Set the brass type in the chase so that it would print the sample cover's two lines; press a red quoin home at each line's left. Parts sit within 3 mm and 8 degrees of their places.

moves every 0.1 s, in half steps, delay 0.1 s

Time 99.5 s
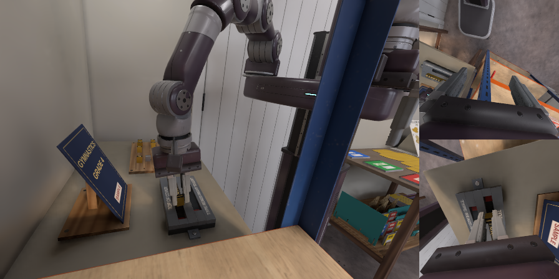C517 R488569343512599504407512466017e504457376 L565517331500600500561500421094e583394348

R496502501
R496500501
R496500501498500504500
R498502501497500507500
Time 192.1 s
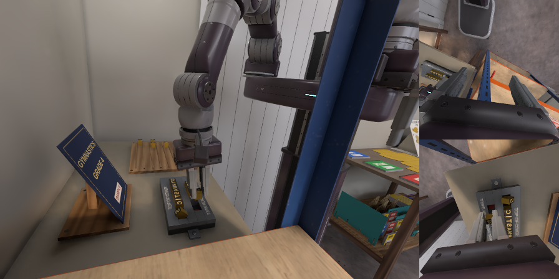C517 R498564344511599505407512467017e511451377 L565517331500600500561500421094e583395348

hold
hold
hold
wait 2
R499498506
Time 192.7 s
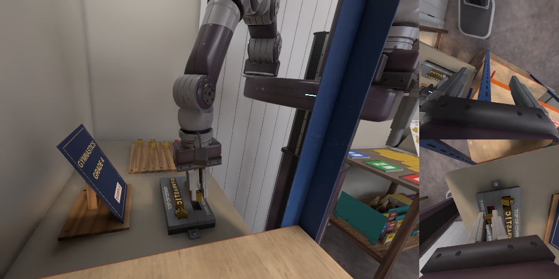C517 R498565344511599504407512466017e511451377 L565517331500600500561500421094e583395348

hold
hold
R501498502
hold
R501502502
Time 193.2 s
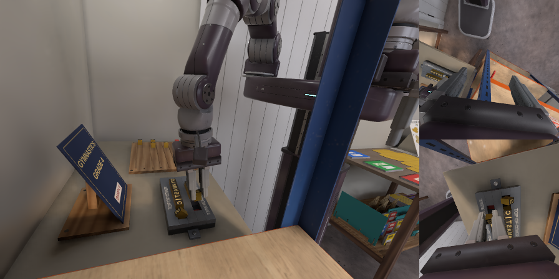C517 R498565344511599504407512466017e511451377 L565517331500600500561500421094e583395348

R501506502
R499508503
R499508503
R499508503
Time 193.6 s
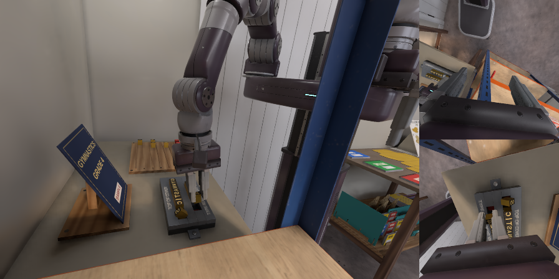C517 R498567344511599505407512466017e510452377 L565517331500600500561500421094e583395348

R499508503
R499508503
R501506502
R498504501
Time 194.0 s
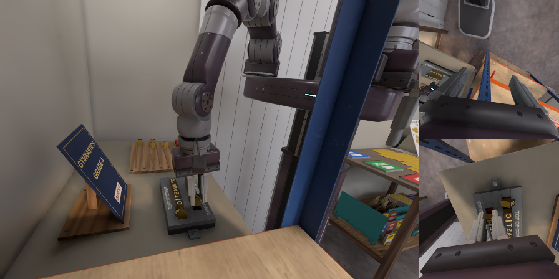C517 R498569344512599505407512467017e510454376 L565517331500600500561500421094e583395348

hold
R496506501498502501500
R494506499497500502500
R496508501496500508500
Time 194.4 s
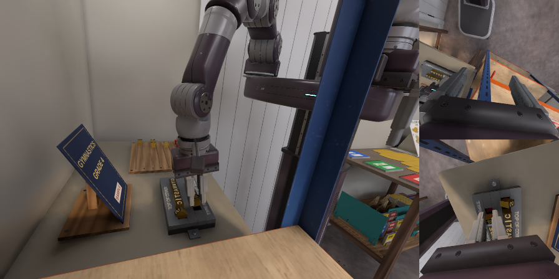C517 R497569344512599505406512467017e510455376 L565517331500600500561500421094e583395348

R501510504495500513500
R499504503495500513500
R501502504495500513500
R501504504497500509500
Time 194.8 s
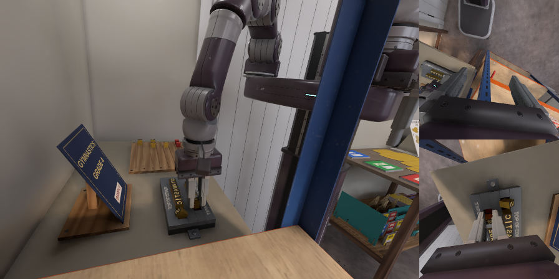C517 R497571345503600501406503467017e512454376 L565517331500600500561500421094e583395348

R501504504
hold
hold
hold
R499498503
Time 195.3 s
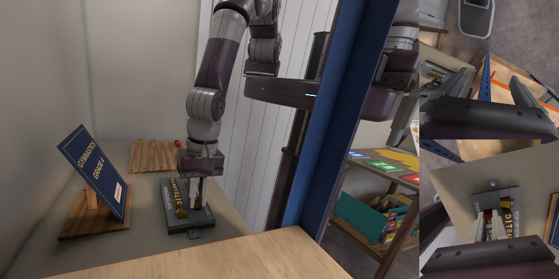C517 R497571345500600500406500467017e513454376 L565517331500600500561500421094e583395348

hold
hold
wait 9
R501498502500500500510
R501498502500500500506
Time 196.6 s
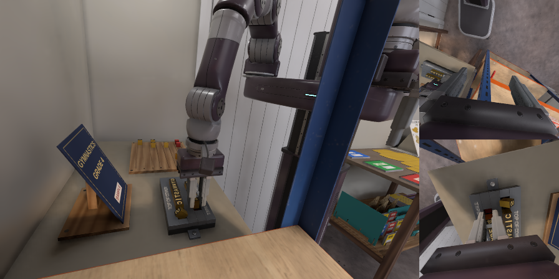C517 R497571345500600500406500467017e513453376 L565517331500600500561500421094e583395348

hold
hold
hold
R501488504
R499474506
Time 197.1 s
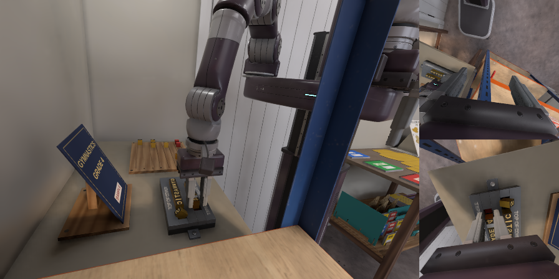C517 R497571345500600500406500467023e513453376 L565517331500600500561500421094e583395348

R498464511
R496460519500500500505
R489470541
R483486567
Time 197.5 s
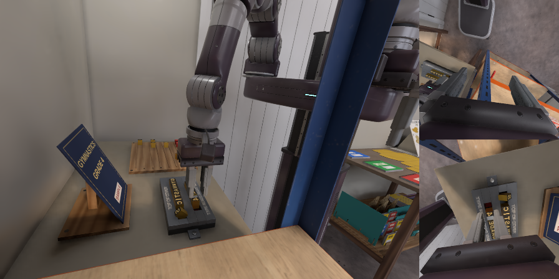C517 R497564347500600500406500467025e513447378 L565517331500600500561500421094e583395348

R477496591
R472498608500500500500
R470500617
R470500619
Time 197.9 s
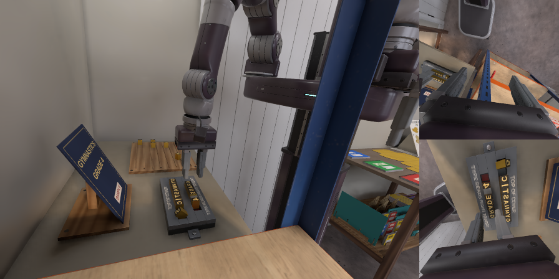C517 R491562368500600499406500467028e504439390 L565517331500600500561500421094e583395348

R470498619
R470498617
R470500617
R470500617500498500500e456498585
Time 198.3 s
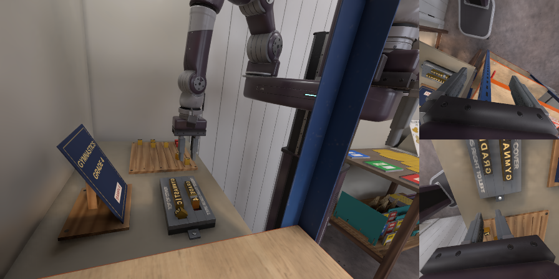C517 R485562391500600499406500467028e497437401 L565517331500600500561500421094e583395348

R469498618e471500597 Le500502500
R468498616e489502604 Le499500498
R468498616e487504603
R469498615e484504598
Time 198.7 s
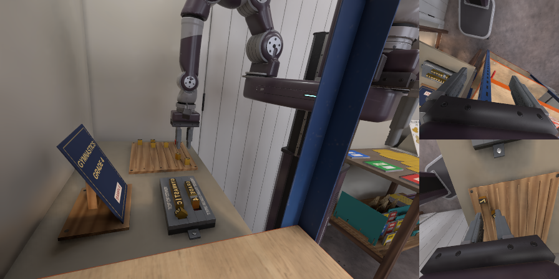C517 R478563417500600500406500466028e489437421 L564517331500600500561500421094e583395348

R470498609e488504590
R470500602e493506582 Le502502503
R478504582
R484508559
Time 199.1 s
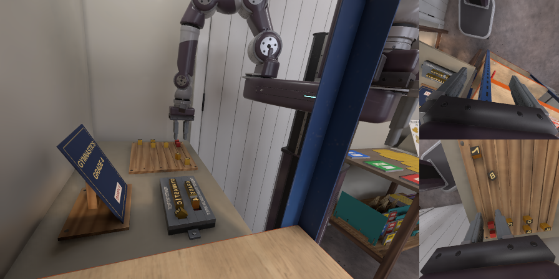C517 R472563441500600499406500466028e487437441 L564517331500600500561500421094e583395349

R491508533
R496506512
hold
R500500500
